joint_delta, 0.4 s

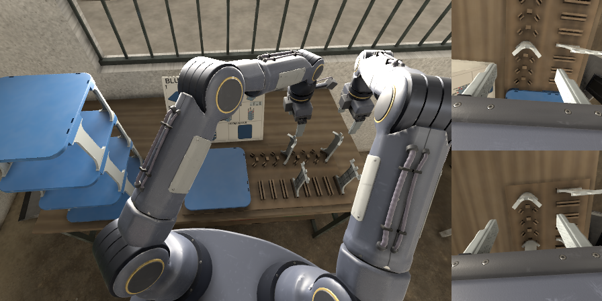R joints -13 53 -31 61 -5 65 69, 622 -285 258, 4 -15 -99, -96 -29 0, 88. L joints -31 64 0 54 -12 65 -37, 571 -111 260, 4 -15 -99, -96 -29 0, 88. Torso joints 574. Base. Camera 43 14 834, 53 12 -84, 22 -98 0

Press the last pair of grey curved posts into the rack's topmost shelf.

R508515502508502476501500 L505514499508498477500500 B500500500
